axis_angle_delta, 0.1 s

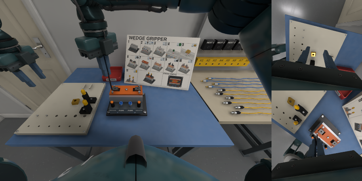R 407 110 1064, -1 -1 -100, 82 -57 0, 4. L 422 420 1016, 1 0 -100, 100 0 1, 46. Base. Head 0 43. Camera 112 0 1244, 73 0 -68, 0 -100 0

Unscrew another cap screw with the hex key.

right position: 0.3 -0.3 0.0; rotation: 0.01 0.00 -1.00 29.0; gripper: 0.0
left position: 0.0 0.0 0.0; rotation: -0.27 0.94 0.20 0.1
base: 0.0 0.0 0.0
